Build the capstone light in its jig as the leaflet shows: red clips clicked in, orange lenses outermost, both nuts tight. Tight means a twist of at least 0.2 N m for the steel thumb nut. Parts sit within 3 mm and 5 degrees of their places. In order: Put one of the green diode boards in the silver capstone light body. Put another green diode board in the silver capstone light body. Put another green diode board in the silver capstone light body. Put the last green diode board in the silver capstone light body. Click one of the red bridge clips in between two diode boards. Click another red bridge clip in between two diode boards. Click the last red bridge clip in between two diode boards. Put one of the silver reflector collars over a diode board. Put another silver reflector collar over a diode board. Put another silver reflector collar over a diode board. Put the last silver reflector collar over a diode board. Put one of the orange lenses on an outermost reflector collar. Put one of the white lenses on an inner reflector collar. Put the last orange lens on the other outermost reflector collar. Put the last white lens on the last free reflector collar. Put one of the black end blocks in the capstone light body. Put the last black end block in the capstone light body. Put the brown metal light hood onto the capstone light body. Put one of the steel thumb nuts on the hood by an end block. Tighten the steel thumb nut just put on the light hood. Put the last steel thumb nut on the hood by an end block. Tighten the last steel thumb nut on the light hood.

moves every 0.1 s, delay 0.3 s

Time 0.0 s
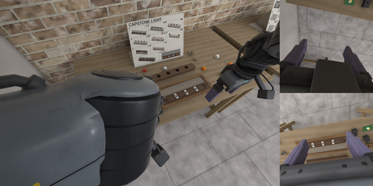C557 R582602309500600500407500462094e630514254 L501593270500600500593500537094e446494218 E478557

hold
R500497500 L500497500
R500490500e500491500 L500490500e500491500
R500482500e500482500 L500482500e500482500
R500478501e500478500 L500478501e500478500
R500477500e499478499 L500477500e500479499
R500479500e500479499 L500479500e500480499
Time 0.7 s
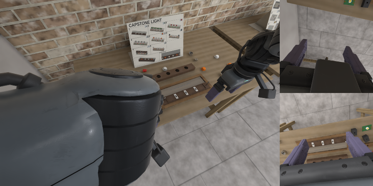C557 R582601309500600500407500462094e630514253 L501593270500600500593500537094e446494218 E478557

R500484500e501482502 L500484500e501481502
R500493500e501490502 Le500489503
hold
L500500499
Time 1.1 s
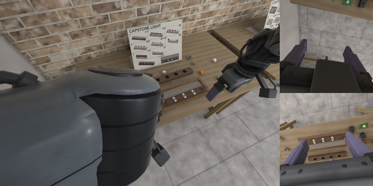C557 R582601309500600500407500462094e630514254 L500593270500600500593500537094e446494218 E478557

hold
hold
hold
R501500500
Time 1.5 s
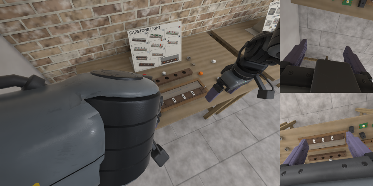C557 R582602309500600500407500462094e630514254 L501593270500600500593500537094e446494218 E478557

R503501500500499500500
R506503500501498501500
R509505500501498501500
R512506500501497501500
R514509500501495502500
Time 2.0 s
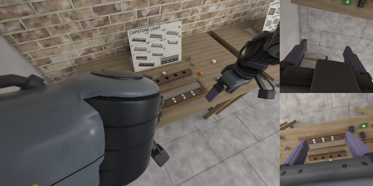C557 R583602309500600500408500461094e632515253 L501593270500600500593500537094e446494218 E478557

R515512499501494503500
R516514497501493503500
R515517496501492502500
R514521496502490502500e516521492
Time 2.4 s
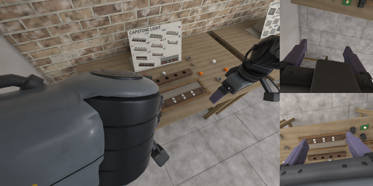C557 R588606309497600502410498456094e637520250 L501593270500600500593500537094e446494218 E478557

R512524495502488503500e518526493
R509527493501487504500e517528494
R505529492501485504500e515530496
R500532491501482503500e513532500
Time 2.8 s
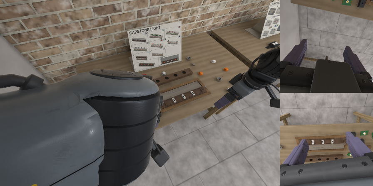C557 R595614307492600503418495444094e644530246 L500593270500600500593500537094e446494218 E478557

R496533491501480503500e512534502 L500500500
R491533491502479503500e509534504
R486533490502477503500e506531507
R483533489502475503500e503531510
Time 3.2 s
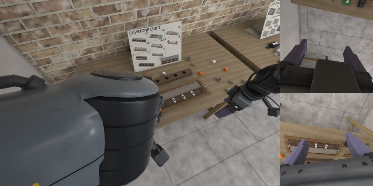C557 R596628304485599501435491424094e651544245 L501593270500600500593500537094e446494218 E478557

R480531490503474502500e501531513
R478529490503472502500e497529517
R477526490503471501500e496525519
R477524491504471500500e494521521
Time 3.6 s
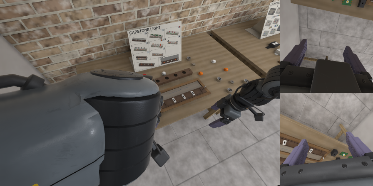C557 R590643299481598498467492406094e652558250 L501593270500600500593500537094e446494218 E478557

R479521491504470500500e492518522
R481519492504470499500
R483516493505471498500
R486514494505472498500e490510520
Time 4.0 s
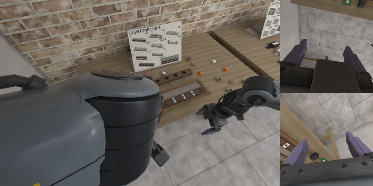C557 R580654295481598494512497401094e649568259 L501593270500600500593500537094e446494218 E478557

R490512495504474497500e490506519
R493509497504476496500e488499519 Le500500501
R495507498504477496500e490497518
R497506499505477496500e489495517
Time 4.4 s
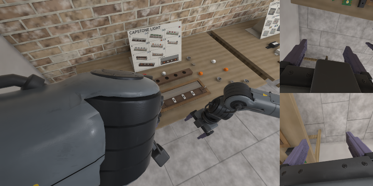C557 R573662292487599494554502416094e645573268 L501594270500600500593500537094e446494218 E478557

R499505499504481496500e491496513
R500504500503485496500e492498511
R501503500502487497500e492498509
R501502501501490497500
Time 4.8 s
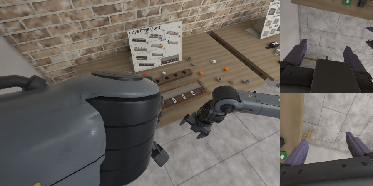C557 R571664291494600497579503439094e640571274 L501593270500600500593500537094e446494218 E478557

R501501501501493498500
R501501500501496499500
hold
hold
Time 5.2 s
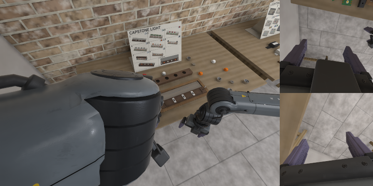C557 R571665292499600499589500455094e638570277 L501593270500600500593500537094e446494218 E478557

hold
R500500500500500500460 L491507498500499500500
R500500500500500500460 L482514495500498500500
R499500500500500500460 L474520493500496500500
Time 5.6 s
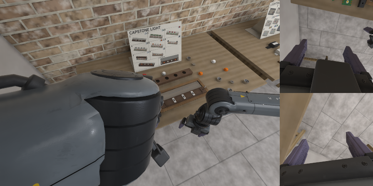C557 R571666292500600500590500457094e638570278 L501593270500600500593500537094e446494218 E478557

L468525492500495500500
R500500500500500500460 L465528491500495500500
R500500500500500500460 L463528491500495500500
R500500500500500500469 L463528491500495500500e479507500
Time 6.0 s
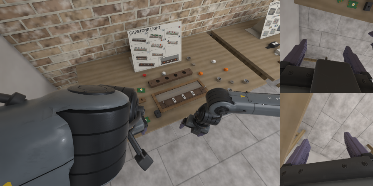C557 R571666292500600500590500457071e638570278 L490602267500600500591500542094e438496219 E478557

L464528491500495500500
L465528491500495500500
L465527491500495501500e469519504
L470523492500496501500e470520503
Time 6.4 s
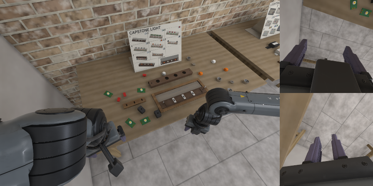C557 R571666292500600500590500457026e638571278 L473615263501600500587499549094e427500219 E478557

R500500500 L476518494500497500500e476517502
L487510497e486510501
Le496504501
hold
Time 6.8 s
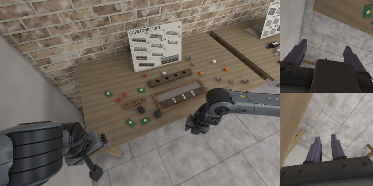C557 R571666292500600500590500457026e638570278 L460625260501600500584500554094e415508220 E478557

hold
hold
L500500500 B499498505
B498496515
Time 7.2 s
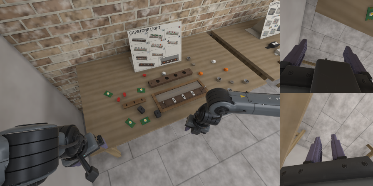C557 R571666292500600500590500457026e638570278 L459626259500600500584500555094e414509220 E478557

B496493525
B495489535
B494486544
B493484552
